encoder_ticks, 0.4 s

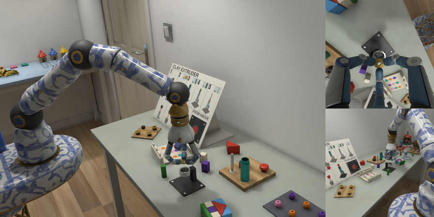R joints 42 46 -6 75 5 60 -157, 449 -407 898, 0 0 -100, -30 95 0, 20, tips 0 -19 132, 16 8 133, -16 8 133. Torso joints 510. Base. Camera -57 -1147 1494, 47 78 -40, 83 -55 -9
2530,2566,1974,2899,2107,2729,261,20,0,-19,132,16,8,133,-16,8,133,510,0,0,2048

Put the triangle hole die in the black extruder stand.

2527,2593,1974,2911,2111,2692,284,6,0,-17,131,14,6,131,-14,6,131,510,0,0,2048
